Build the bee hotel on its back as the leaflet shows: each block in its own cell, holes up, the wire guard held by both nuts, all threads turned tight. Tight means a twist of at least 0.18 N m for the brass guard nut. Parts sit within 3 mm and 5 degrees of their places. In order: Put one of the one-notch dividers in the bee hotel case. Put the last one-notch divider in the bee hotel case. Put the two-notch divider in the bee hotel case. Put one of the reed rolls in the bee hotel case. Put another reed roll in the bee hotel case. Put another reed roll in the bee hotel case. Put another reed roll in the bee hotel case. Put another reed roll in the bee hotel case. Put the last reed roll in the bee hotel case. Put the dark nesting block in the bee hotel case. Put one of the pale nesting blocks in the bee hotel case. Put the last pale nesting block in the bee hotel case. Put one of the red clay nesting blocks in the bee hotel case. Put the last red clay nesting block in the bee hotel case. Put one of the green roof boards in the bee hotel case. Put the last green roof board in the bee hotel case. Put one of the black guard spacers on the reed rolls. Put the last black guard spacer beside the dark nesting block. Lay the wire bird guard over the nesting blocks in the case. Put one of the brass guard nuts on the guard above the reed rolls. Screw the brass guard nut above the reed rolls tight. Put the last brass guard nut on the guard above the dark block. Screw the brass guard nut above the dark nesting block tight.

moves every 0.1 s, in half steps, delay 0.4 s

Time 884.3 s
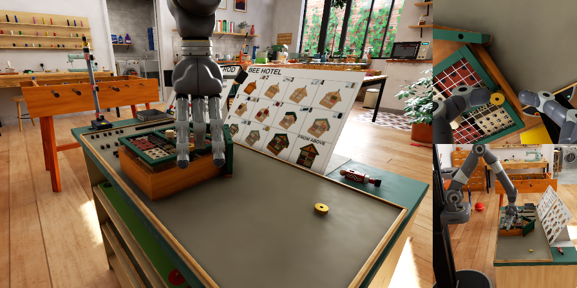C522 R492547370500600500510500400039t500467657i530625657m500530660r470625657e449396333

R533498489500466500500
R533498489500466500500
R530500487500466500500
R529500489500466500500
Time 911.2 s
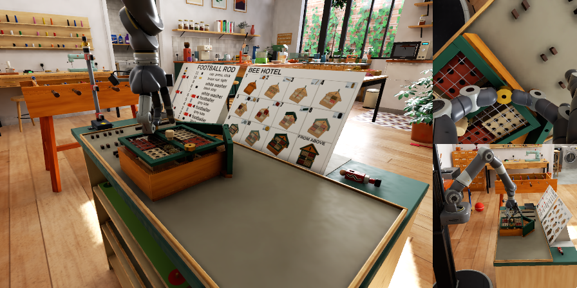C522 R457552409500600500503500600018t500477657i530600674m500519659r470605672e452407346

R500500500500410500500t500497500m500503500
R500500500500390500500
R500500500500388500500
R500500498498390500500
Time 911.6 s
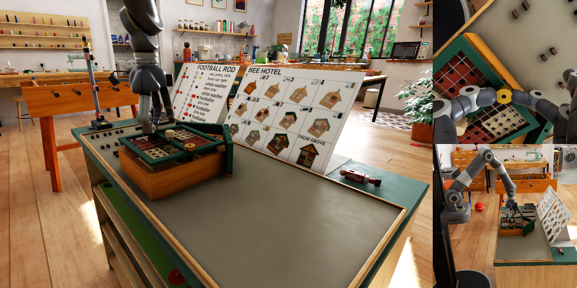C522 R457552409500600500501500600020t500476657i530598675m500519660r470607671e452406345

R500502498498392498500i500503498m500501500r500503498
R500500500500394500500i500514491r500510493
R498500498500396500500t500503500i500525483m500499500r500517487
R500500498500428500500t500506500m500495500r500518486
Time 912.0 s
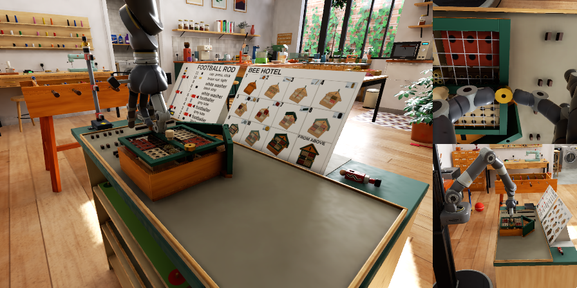C522 R457552409500600501430499572025t500473657i530600675m500522660r470605672e460408343

hold
R500500500500530500500t500499500m500495500
R500500502500578500500t500501499i500502498m500497498r500502498
R500500502500602500500t500505497i500498501m500491495r500497502
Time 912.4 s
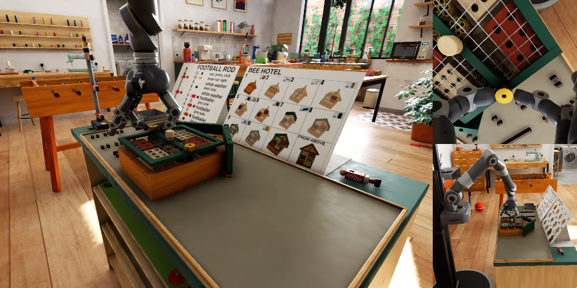C522 R456552408500600500400500496026t500474657i530613667m500523660r470612668e467411341

R502500502500608500500t500509495i500494505m500487492r500493506
R502500500500608500500t500509496i500492506m500487493r500492507e471490509
R500498500500610500500t500510496i500494505m500486493r500493505
R500498502500610500500i500496503r500494504
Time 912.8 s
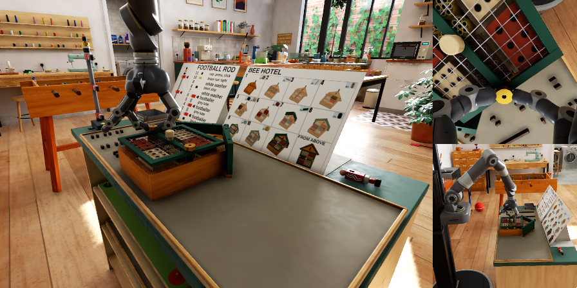C522 R456552408500600500401500513021t500475658i530623659m500520660r470624658e466411341

R500498502500610500500i500498501r500495503
R500498502502584500500t500505498i500499500m500493497r500499500
R500498502502538500500t500500499i500501499m500499500r500503498
R500498500500482500500t500498500m500501500
